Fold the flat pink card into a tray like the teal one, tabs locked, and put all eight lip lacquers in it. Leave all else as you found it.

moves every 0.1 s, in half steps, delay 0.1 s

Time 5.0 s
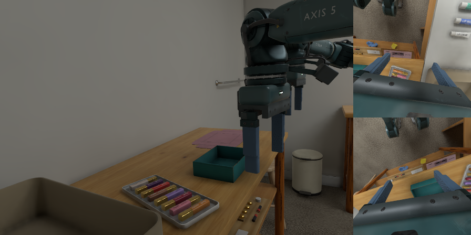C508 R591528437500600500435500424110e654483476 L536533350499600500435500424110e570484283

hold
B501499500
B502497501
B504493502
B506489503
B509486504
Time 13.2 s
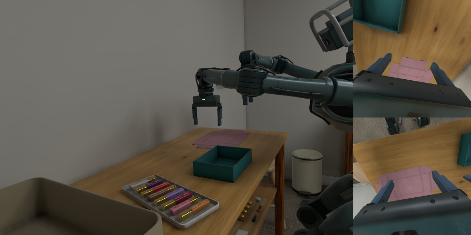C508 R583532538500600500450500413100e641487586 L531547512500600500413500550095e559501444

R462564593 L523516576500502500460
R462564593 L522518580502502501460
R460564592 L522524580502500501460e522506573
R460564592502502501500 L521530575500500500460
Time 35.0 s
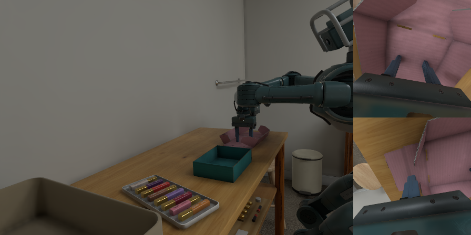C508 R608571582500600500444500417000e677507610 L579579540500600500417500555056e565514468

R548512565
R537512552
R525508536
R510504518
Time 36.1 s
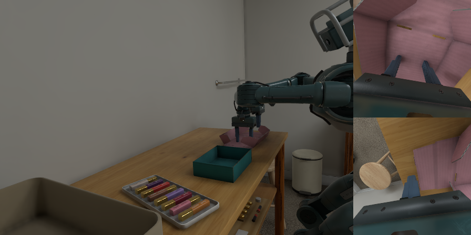C508 R617573594500600500444500417000e689509611 L579579540500600500417500555056e565514468

hold
hold
R497518501500502500500
R496534502500504500500
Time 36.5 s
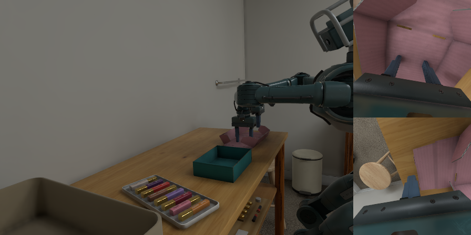C508 R616575594500600500443500418000e688509611 L579579540500600500417500555056e565514468

R496536502
R497530501
R497522501e496500500
R496514500
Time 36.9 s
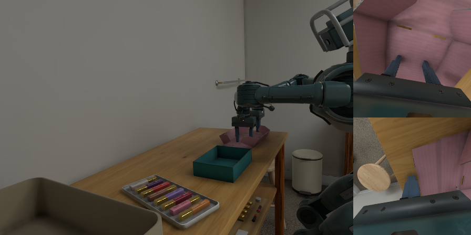C508 R616580594500600500442500418000e687511611 L579579540500600500417500555056e565514468

R492512493
R487510486
R486506485499500502500
R490502489
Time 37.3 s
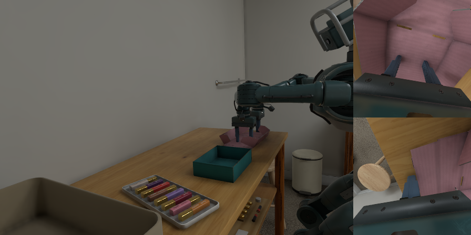C508 R615580592501600501442501418000e686510611 L579579540500600500417500555056e565514468

R494492494
R492478493
R488468488
R483466481
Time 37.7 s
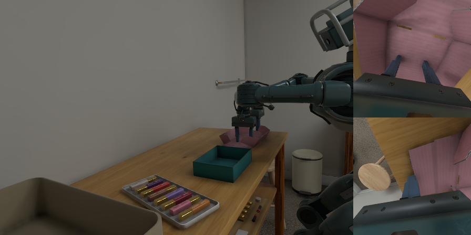C508 R615575591501600501442501419000e686509611 L579579540500600500417500555056e565514468

R479474476
R477486472
R474496469
R474502466
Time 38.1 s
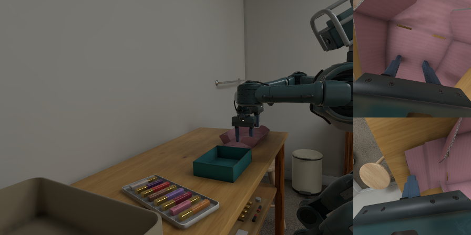C508 R611571587500600501442501418000e681507611 L579579540500600500417500555056e565514468

R507500516500500500500 L497502501500500500500
R516500528
L497504501
hold
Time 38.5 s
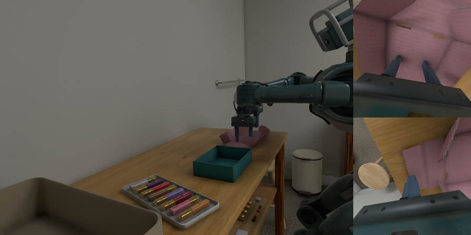C508 R612571588500600501442501418000e683508611 L579579541500600501417500555056e565514468

hold
R509506512 L499510497
R517508522 L500516496
R521510524 L500522493
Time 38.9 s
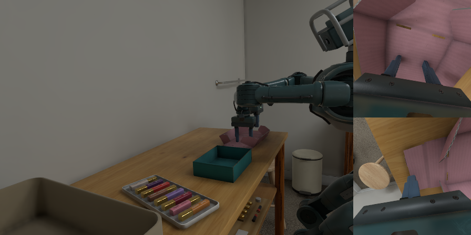C508 R614572591500600501442501418000e685508611 L579579541500600501417499555056e565514467

R517510522498500499500 L500526493
R510506515
hold
hold
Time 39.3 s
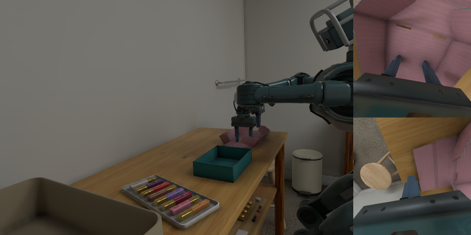C508 R617573594501600500442500418000e689509611 L579579541500600501417499555056e564514467

hold
R498502499
R498504499
R497518501
R497532501499502502500
R497534501
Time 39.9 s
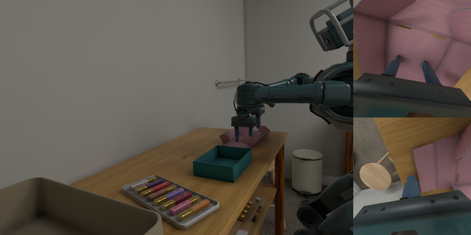C508 R616577594500600500442500419000e688510611 L579579541500600501417499555056e564514467

R498530499
R498520499
R497514498
R491510492
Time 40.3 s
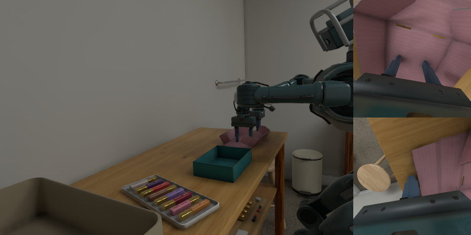C508 R616580593500600500442500419000e688512611 L579579541500600501417499555056e564514467

R487508486
R487504486
R492500490
R494490494
